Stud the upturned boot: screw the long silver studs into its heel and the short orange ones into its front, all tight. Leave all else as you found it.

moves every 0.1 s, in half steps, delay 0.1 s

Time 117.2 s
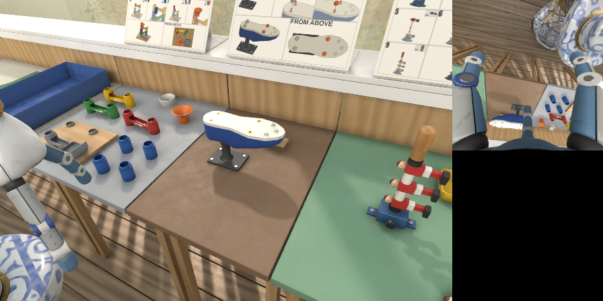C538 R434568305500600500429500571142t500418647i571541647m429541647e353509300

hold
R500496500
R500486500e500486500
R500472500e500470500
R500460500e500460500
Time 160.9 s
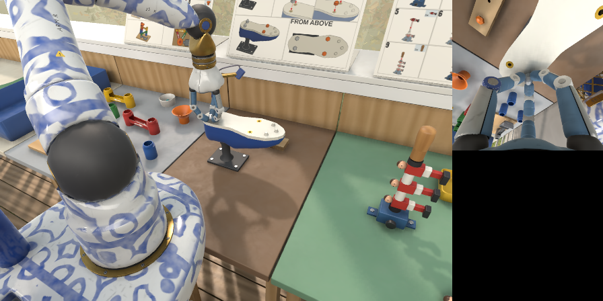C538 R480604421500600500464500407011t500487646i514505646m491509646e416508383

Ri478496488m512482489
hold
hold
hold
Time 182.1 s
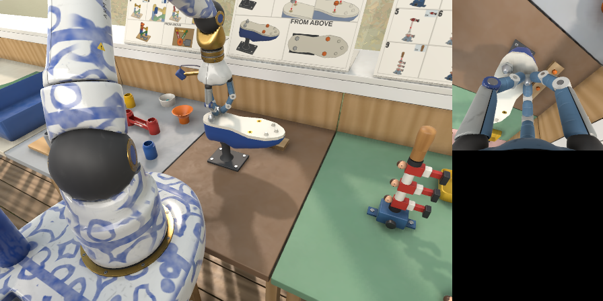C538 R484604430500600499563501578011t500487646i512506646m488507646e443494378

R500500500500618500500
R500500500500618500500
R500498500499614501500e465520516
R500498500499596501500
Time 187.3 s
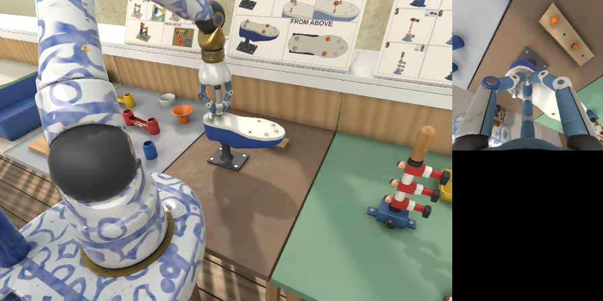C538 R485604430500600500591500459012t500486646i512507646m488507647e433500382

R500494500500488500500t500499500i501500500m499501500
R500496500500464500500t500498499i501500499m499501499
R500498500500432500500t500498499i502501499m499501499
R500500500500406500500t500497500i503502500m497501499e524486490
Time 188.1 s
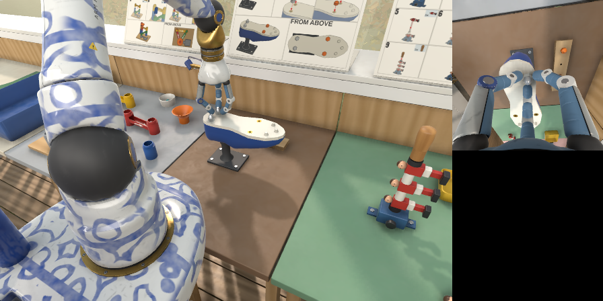C538 R484603430500600500582500558022t500481646i517509646m484509646e441494378

R500498500500394500500
R500500500500394500500t500499501e525492491
R500500500500396500500
R500500500500396500500
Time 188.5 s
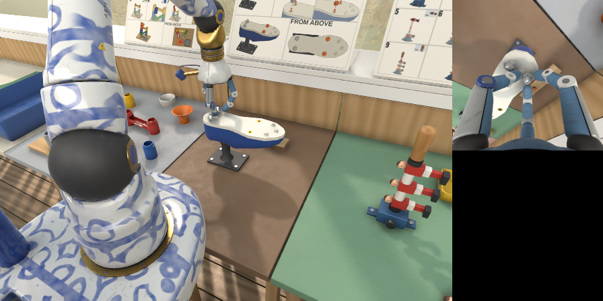C538 R484603430500600500516500599024t500480647i517510646m483510646e447492376

R500498500500394500500
R500500500500396500500
R500500500500396500500
R500502500500398500500e520496491
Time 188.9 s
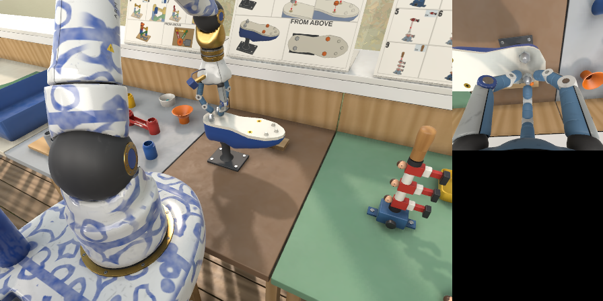C538 R484603430500600500441500581024t500480647i517510646m483510646e453491373

R501502499500414500500
R500502500500436500500t500503500i499499501m502499501
R500502500501462501500t500505500i497498501m504498501
R500500500500484500500t500505500i496498500m504498500
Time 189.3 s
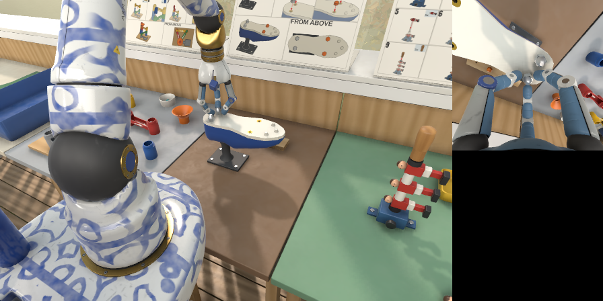C538 R484604430500600500410500543021t500482647i517509647m484509647e456491372

Rt500505500i495497500m505497500
Rt500505500i495497500m505497500
Rt500501500i495497500m505497500
Rt500505497i495497497m505497497
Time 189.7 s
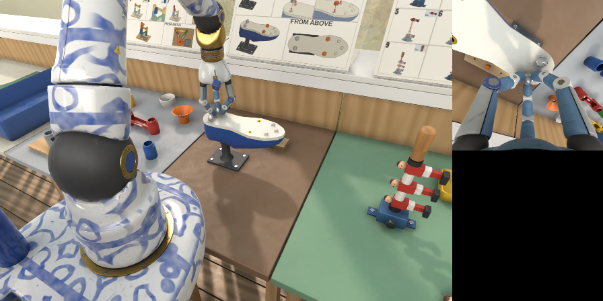C538 R484604430500600500409500542014t500485648i513507648m488507648e456491372

Rt500510494i488493492m512493492
R501502499500502500500t500516491i482490487m518490487
R500500500500508500500t500516491i481490487m519489487
R499498499500530500500t500515492i482490488
R499498499500556500500m518489488
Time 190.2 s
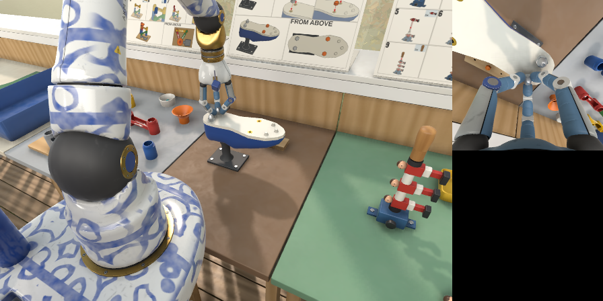C538 R484604430500600499412500547011t500487646i512507646m489507646e456491373

R500500500500584500500
R500500500501606501500e470504510
R500498500500616500500
R500498500499616501500
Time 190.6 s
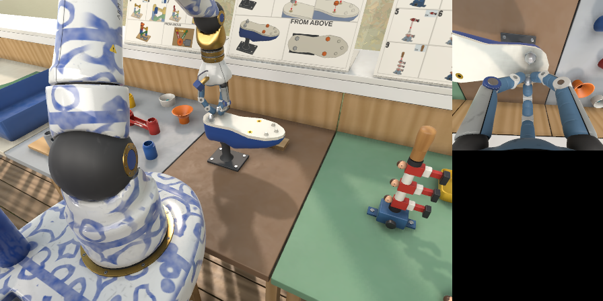C538 R484604430500600500459500591011t500487646i512507646m489507646e450492375

R500500500499618501500
R500500500500620500500
R500498500500618500500e465512513
R500500500500616500500
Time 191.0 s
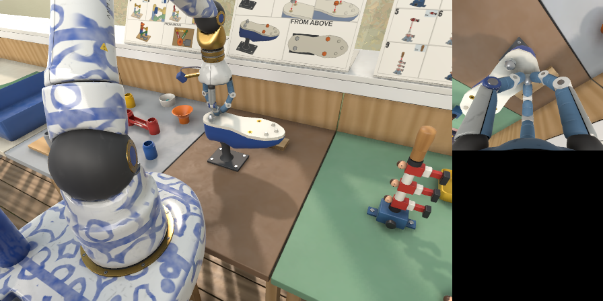C538 R485604430500600500545500589011t500487646i512507646m489507646e444494377

R500500500499616501500
R500500500499618501500
R500500500500620500500e463518517
R500500500500612500500
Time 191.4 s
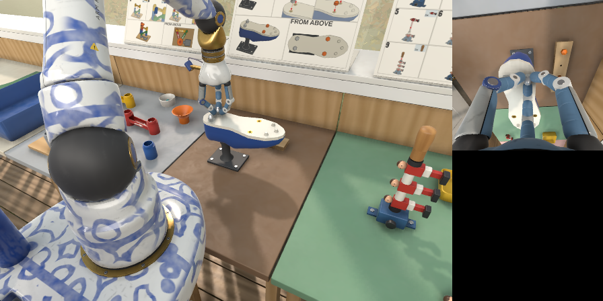C538 R485604430500600500594501533011t500487646i512507646m489507646e439496380

R500500500500594500500
R500498500499572501500t500511494i487492492m514491491
R500498500500540500500t500504499i495497498m505497498
R500496500500514500500t500499500i500501500m499500500
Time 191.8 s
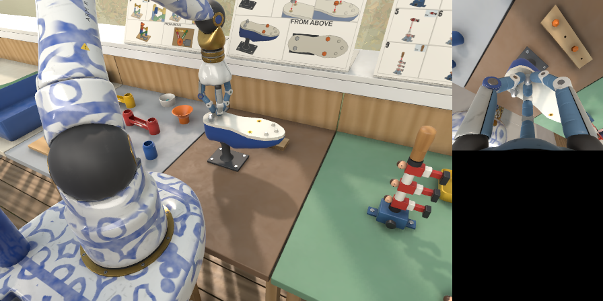C538 R485604430500600500593500463011t500487646i512507646m489507646e433499382

R500496500500488500500t500499500i501501500m499501500
R500496500500464500500t500498499i501501499m499501499
R500496500500432500500t500498499i502501499m499501499e514490491
R501498499501406499500t500496500i504502500m496502500
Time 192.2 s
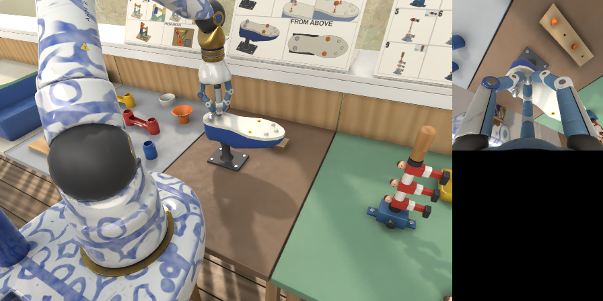C538 R485603430500600500595500469015t500485646i513508646m486508647e434499382

R500500500501394499500t500496500
R500500500501394499500
R500500500500394500500t500498500
R500500500500396500500
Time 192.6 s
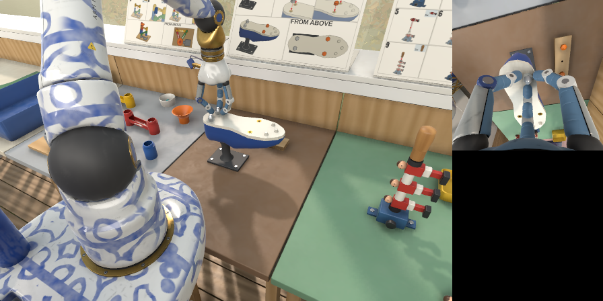C538 R484603430500600500586500550024t500480646i517510646m483510647e441494378

R500498500501396499500e524490490
R501498499501394499500
R500500500500394500500
R500500500500394500500
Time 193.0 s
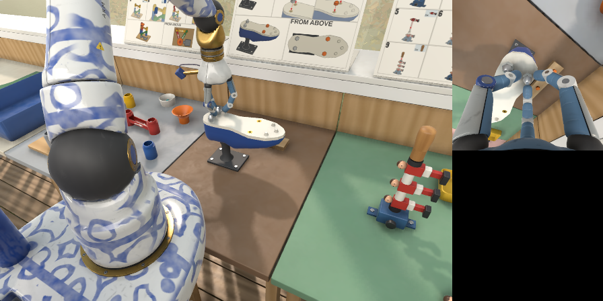C538 R484603430500600500525500597025t500479646i517510646m482510647e447492376

R500498500500396500500
R501498499500394500500
R500500500501394499500
R500502500501398499500e518496493
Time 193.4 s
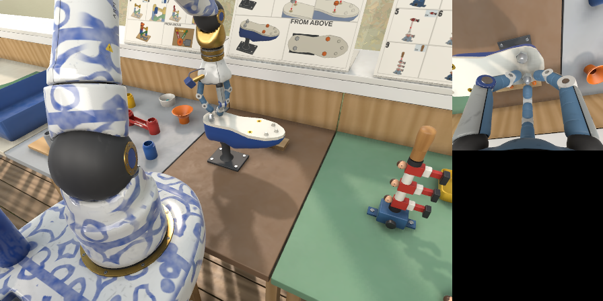C538 R484603430500600500449500586025t500479646i517510646m482510647e453491373

R499502499500414500500
R500504500500436500500t500502500i498499500m503498499
R500502500500464500500t500504500i496498500m505497499
R500500500500484500500m505497500
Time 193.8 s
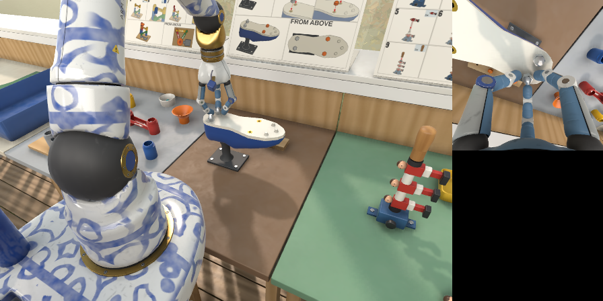C538 R484604430500600500411500545023t500480646i517510646m484509647e456490372

Rt500504500i496498500m504498500
Rt500504500i496497500m504498500
Rt500504500i496497500m501500500
R501500499500500500500t500502499i497498498m504498498
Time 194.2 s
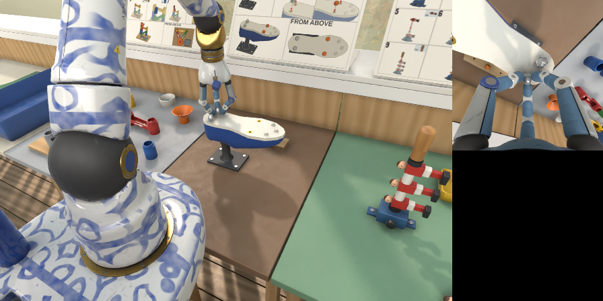C538 R484604430500600500409500542014t500485647i513508647m487507647e456490372

Rt500507496i490494494m511493494
Rt500510494i487492491m515491491
R500500500500502500500t500509495m514492492
R500500500500508500500t500508496m513492492
R500498500500530500500i488493493
R500498500500556500500
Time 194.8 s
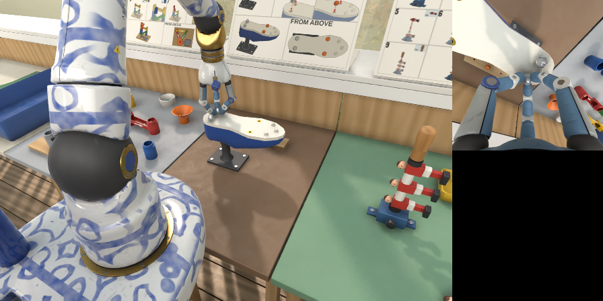C538 R484604430500600500410500544012t500486645i512507646m489507646e456490372

R501500499500586500500
R501500499499606501500t500510495i486493492m514491491e472506512
R500500500499616501500t500511494i484492490m516490489
R500498500500616500500t500512494i482490489m518489488
